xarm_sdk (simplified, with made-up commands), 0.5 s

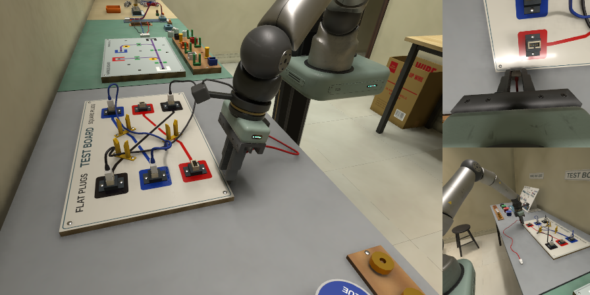R 440 -500 836, 1 -22 -98, -100 0 -1, 22. Camera 823 -648 1172, -78 27 -57, 30 95 4
arm.set_servo_cartesian([440.3, -500.4, 836.0, -179.6, -12.7, -89.9])
arm.set_gripper_position(170)

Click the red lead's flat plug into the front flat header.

arm.set_servo_cartesian([440.4, -508.5, 837.1, -180.1, -13.0, -89.7])
arm.set_gripper_position(147)
